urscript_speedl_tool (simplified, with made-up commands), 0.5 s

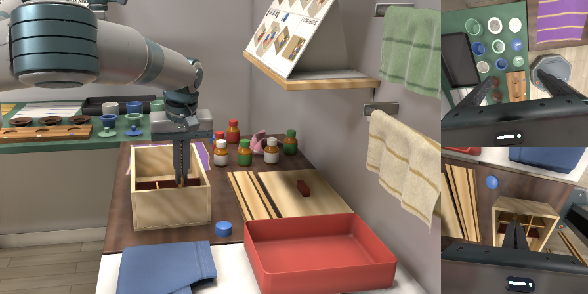R -89 424 931, -5 97 24, -98 0 -19, 3. L -409 260 1554, 0 100 0, 19 0 -98, 128. Base. Camera 532, 0 35 94, 100 0 0

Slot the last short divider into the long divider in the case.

right: speedl(in_tool([0.007, 0.000, 0.024, 0.00, 0.00, 0.00]), a=5)
right: rq_move(255)
left: speedl(in_tool([0.000, 0.000, 0.000, 0.00, 0.00, 0.00]), a=5)
left: rq_move(0)
set_base([0.000, 0.000, 0.000])
